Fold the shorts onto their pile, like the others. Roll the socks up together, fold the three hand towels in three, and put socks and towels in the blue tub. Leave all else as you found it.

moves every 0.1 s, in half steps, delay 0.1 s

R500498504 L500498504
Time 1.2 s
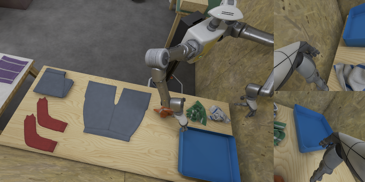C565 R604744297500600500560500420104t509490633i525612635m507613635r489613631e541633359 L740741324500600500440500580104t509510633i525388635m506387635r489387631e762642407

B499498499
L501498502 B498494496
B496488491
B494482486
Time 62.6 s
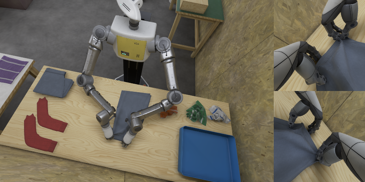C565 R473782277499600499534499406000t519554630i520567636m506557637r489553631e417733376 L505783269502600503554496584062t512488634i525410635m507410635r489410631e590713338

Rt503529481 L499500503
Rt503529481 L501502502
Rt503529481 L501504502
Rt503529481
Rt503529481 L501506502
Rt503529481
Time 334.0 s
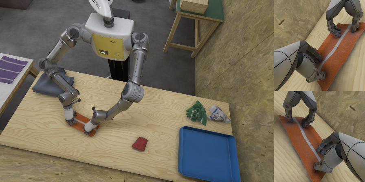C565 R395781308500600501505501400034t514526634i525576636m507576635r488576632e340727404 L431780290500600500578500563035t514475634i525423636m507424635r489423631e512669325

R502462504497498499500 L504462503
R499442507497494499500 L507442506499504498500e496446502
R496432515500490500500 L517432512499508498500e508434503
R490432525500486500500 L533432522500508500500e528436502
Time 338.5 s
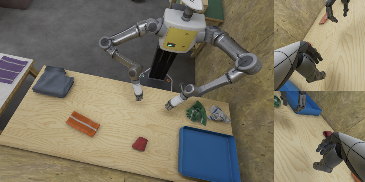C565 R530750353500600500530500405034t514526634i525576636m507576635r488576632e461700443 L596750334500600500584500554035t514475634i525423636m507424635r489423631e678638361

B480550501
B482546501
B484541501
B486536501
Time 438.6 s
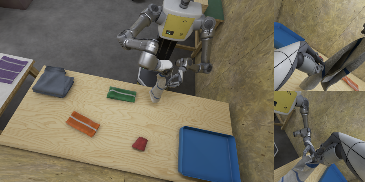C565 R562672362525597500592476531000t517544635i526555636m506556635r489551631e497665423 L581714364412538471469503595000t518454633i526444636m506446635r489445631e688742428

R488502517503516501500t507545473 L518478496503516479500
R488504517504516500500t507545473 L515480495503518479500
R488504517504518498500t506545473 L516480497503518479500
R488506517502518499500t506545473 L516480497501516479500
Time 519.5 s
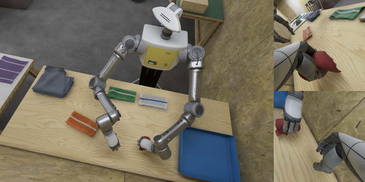C565 R486742262500600500543500410035t514525634i525577635m507576635r489576631e446721362 L539764261500600500592500461024t515471634i525431636m507431635r489437632e618704313

L518470500500488500500
L532456498500482500500
L545448497500478500500
L555446494500476500500e566482500
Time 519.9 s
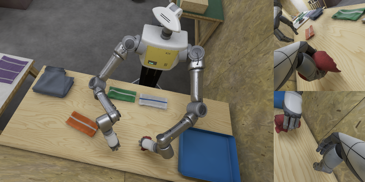C565 R486742262500600500543500410035t514525634i525577635m507576635r489576631e446721362 L542759260500600500595500468024t515471634i525431636m507431635r489437632e625703313

L558452492500476500500e564478501
L562458491500476500500
L562466491501476502500
L560474492501474502500
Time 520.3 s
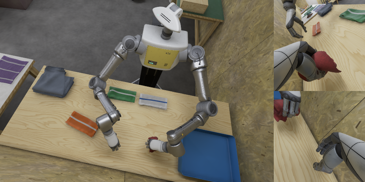C565 R486742262500600500543500410035t514525634i525577635m507576635r489576631e446721362 L554749258500600500599500486024t515471634i525431636m507431635r489437632e640699313

L556478491500474500500
L556482491500472500500
L557484491500470500500
L561486489500470500500
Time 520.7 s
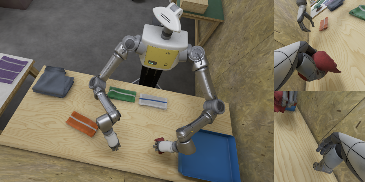C565 R486742262500600500543500410035t514525634i525577635m507576635r489576631e446721362 L566744256500600500600500506024t515471634i525431636m507431635r489437632e653699317

L566486489500472500500
L567486488500472500500
L570490489500470500500
L569490487500470500500
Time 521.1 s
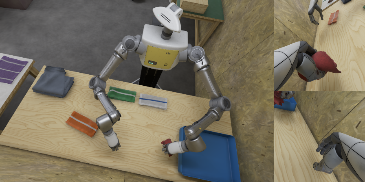C565 R486742262500600500543500410035t514525634i525577635m507576635r489576631e446721362 L580742253500600500596500527024t515471634i525431636m507431635r489437632e664698322

L567490488500470500500
L566492489500470500500
L563494488500472500500
L561494489500470500500
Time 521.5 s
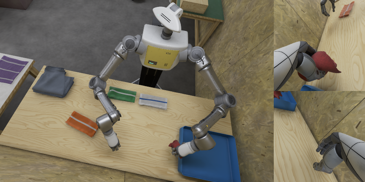C565 R486742262500600500543500410035t514525634i525577635m507576635r489576631e446721362 L594740250499600500588501548024t515471634i525431636m507431635r489437632e674697327

L561498489499470498500e528490518
L561500489499470498500
L563502488500472500500
L563504488500472500500
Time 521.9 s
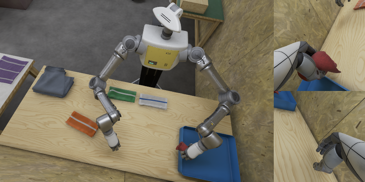C565 R486742262500600500543500410035t514525634i525577635m507576635r489576631e446721362 L607740247500600500575500566024t515471634i525431636m507431635r489437632e681695332

L561506489500470500500
L559510490499470498500
L555512490499470498500
L553514491500470500500
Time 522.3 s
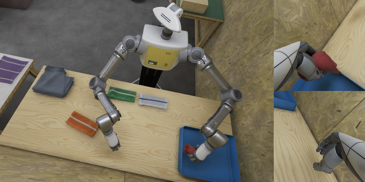C565 R486742262500600500543500410035t514525634i525577635m507576635r489576631e446721362 L621742244500600500559500581024t515471634i525431636m507431635r489437632e686696337

L550514490500472500500
L540514492499476498500
L527510496499482498500
L513506499
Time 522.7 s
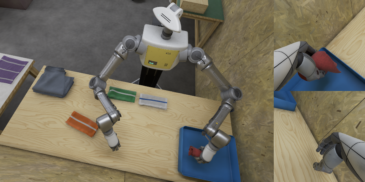C565 R486742262500600500543500410035t514525634i525577635m507576635r489576631e446721362 L631745242500600500542500591024t515471634i525431636m507431635r489437632e689697340

L503500501
Li500501500
hold
hold
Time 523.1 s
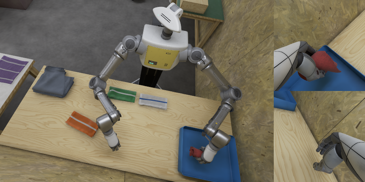C565 R486742262500600500543500410035t514525634i525577635m507576635r489576631e446721362 L633746241500600500538500592023t515471634i525431636m507431635r489437632e689698341

hold
hold
L496496502
hold
hold
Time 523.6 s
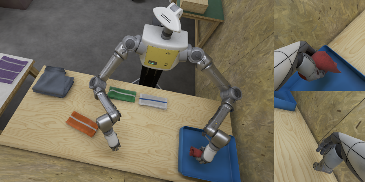C565 R486742262500600500543500410035t514525634i525577635m507576635r489576631e446721362 L633746241500600500538500592023t515471634i525431636m507431635r489437632e689698341

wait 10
L497508504500498500500
L497518504
L495530504500498500500
L495538503500496500500
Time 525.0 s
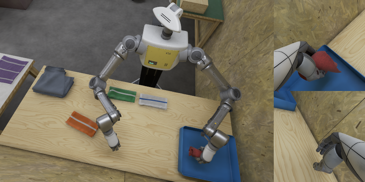C565 R486742262500600500543500410035t514525634i525577635m507576635r489576631e446721362 L632749241500600500537500593023t515471634i525431636m507431635r489437632e688700341

L495544503500496500500
L495544503498496501500
L495542504498496501500
L496542506500496500500
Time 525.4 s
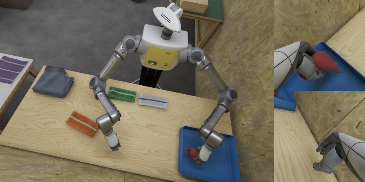C565 R486742262500600500543500410035t514525634i525577635m507576635r489576631e446721362 L632757241500600500535500594023t515471634i525431636m507431635r489437632e686705341

L496542506500494500500
L494542507499494498500
L495542513499496498500
L499538521500496500500
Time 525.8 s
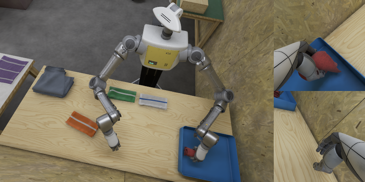C565 R486742262500600500543500410035t514525634i525577635m507576635r489576631e446721362 L631767242500600500531500595023t515471634i525431636m507431635r489437632e684711343

L501536526498496501500
L501534530498496501500
L502534532
L503532530
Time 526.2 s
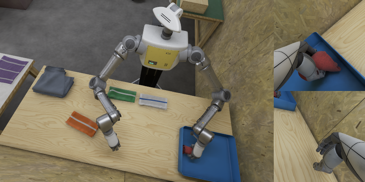C565 R486742262500600500543500410035t514525634i525577635m507576635r489576631e446721362 L631775247500600500529500596023t515471634i525431636m507431635r489437632e685716347

L503524525
L503516521e503502507
L501506513
hold
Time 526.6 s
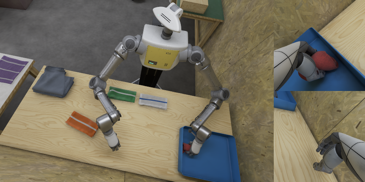C565 R486742262500600500543500410035t514525634i525577635m507576635r489576631e446721362 L631781252500600500528501596023t515471634i525431636m507431635r489437632e686719351

hold
hold
L499498498502500499500t500499500
L500498496t499506501i500493501m500493501r500491502
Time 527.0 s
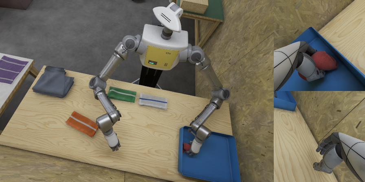C565 R486742262500600500543500410035t514525634i525577635m507576635r489576631e446721362 L632781252500600500528500596023t515471634i525431636m507431635r489437632e686718351

L497498495t496521502i501477502m500479502r500477503
L497498495t495530500i500466500m500472501r500462500
L497496495t496526498i500471498m500471499r500470499
L498496496t498515498m500481498
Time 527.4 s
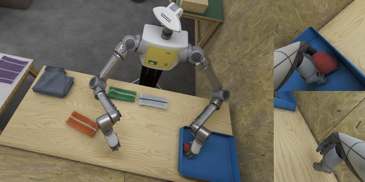C565 R486742262500600500543500410035t514525634i525577635m507576635r489576631e446721362 L631781251500600501528499596072t511494636i525404637m507408637r489408634e685718350

L498498496r500491498
L498498496
L498498496
L498498496
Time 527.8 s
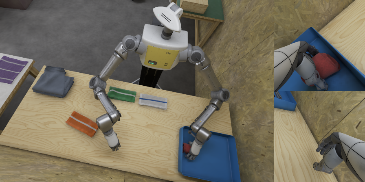C565 R486742262500600500543500410035t514525634i525577635m507576635r489576631e446721362 L631781249500600501528499596094t510504634i525394635m507394635r488394631e685718349

L496498495
L496498495
L496498495
L498496496
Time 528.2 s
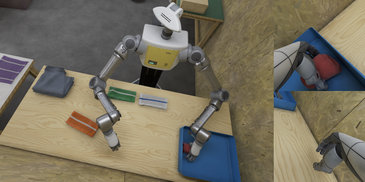C565 R486742262500600500543500410035t514525634i525577635m507576635r489576631e446721362 L631781248500600501528499596094t510504634i525394635m507394635r488394631e684718348

L498496496
L498498496
L496498497
L496498497
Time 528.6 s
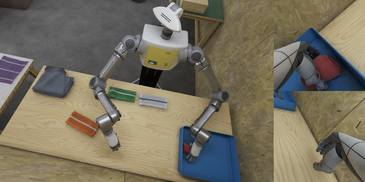C565 R486742262500600500543500410035t514525634i525577635m507576635r489576631e446721362 L630781247500600501528499596094t510504634i525394635m507394635r488394631e683718347

L498498496
L498498496
hold
hold
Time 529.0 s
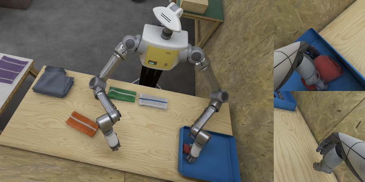C565 R486742262500600500543500410035t514525634i525577635m507576635r489576631e446721362 L630781246500600501528499596094t510504634i525394635m507394635r488394631e682718346

L500496500
hold
hold
L499498503
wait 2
L499486503
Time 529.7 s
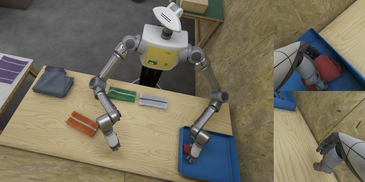C565 R486742262500600500543500410035t514525634i525577635m507576635r489576631e446721362 L630781245500600501528499596094t510504634i525394635m507394635r488394631e682718346

L499472503
L501454502
L499440503
L499432503
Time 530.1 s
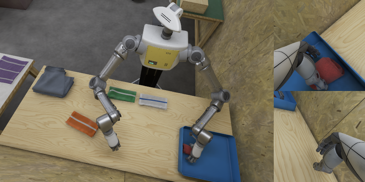C565 R486742262500600500543500410035t514525634i525577635m507576635r489576631e446721362 L630775245500600500528500596094t510504634i525394635m507394635r488394631e683716345

L499430503499500498500
L495432504499506498500
L494432507500514500500
L492434511501516502500
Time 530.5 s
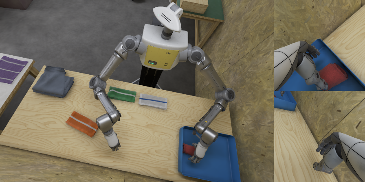C565 R486742262500600500543500410035t514525634i525577635m507576635r489576631e446721362 L629761246501600500531500595094t510504634i525394635m507394635r488394631e686709344

L488432512500516500500
L484434514500516500500
L483434515500516500500
L486446513500512500500
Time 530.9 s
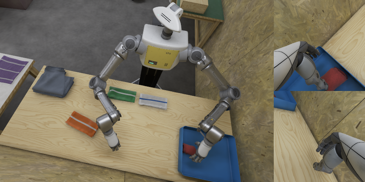C565 R486742262500600500543500410035t514525634i525577635m507576635r489576631e446721362 L626745248501600499544500590094t510504634i525394635m507394635r488394631e690699343

L489460510503508501500
L494476505503504501500
L497488504500502500500
hold
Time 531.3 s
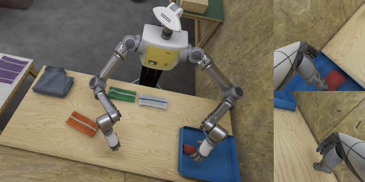C565 R486742262500600500543500410035t514525634i525577635m507576635r489576631e446721362 L625740249500600500547500588094t510504634i525394635m507394635r488394631e691696342

hold
hold
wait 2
B497501500
B489502500
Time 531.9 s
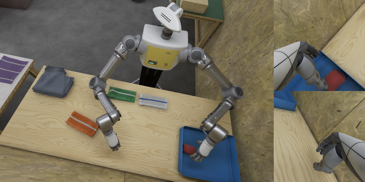C565 R486742262500600500543500410035t514525634i525577635m507576635r489576631e446721362 L625740249501600500547500588094t510504634i525394635m507394635r488394631e691696342

B478504500
B467506500
B457508499
B449509499
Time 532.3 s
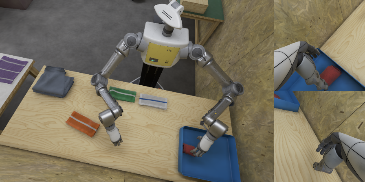C565 R490742272500600500543500410035t514525634i525577635m507576635r489576631e449721370 L628740259501600500547500588094t510504634i525394635m507394635r488394631e694696350

B443511500
L498500501 B438512500
B434512499
B433512499
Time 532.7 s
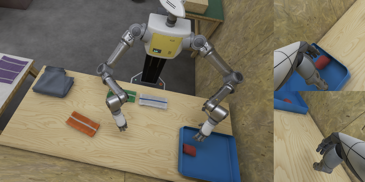C565 R498742296500600500543500410035t514525634i525577635m507576635r489576631e457721393 L636740283501600500547500588094t510504634i525394635m507394635r488394631e702696373

B432513500
B434513500
R500500500 B438512499
B443510499
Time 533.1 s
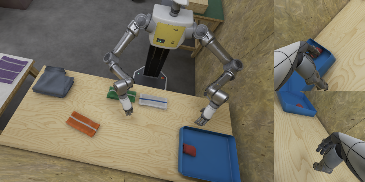C565 R507742324500600500542500409035t514525634i525577635m507576635r489576631e466721421 L646739311500600500548500588094t510504634i525394635m507394635r488394631e711696400

B449509500
B458508500
B467507500
B477504500
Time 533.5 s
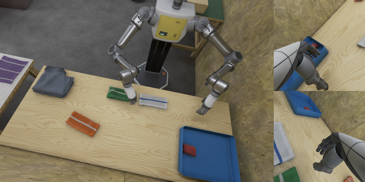C565 R514742344500600500542500409035t514525634i525577635m507576635r489576631e474721442 L652739331500600500548500588094t510504634i525394635m507394635r488394631e718696421

B487502500
hold
hold
hold
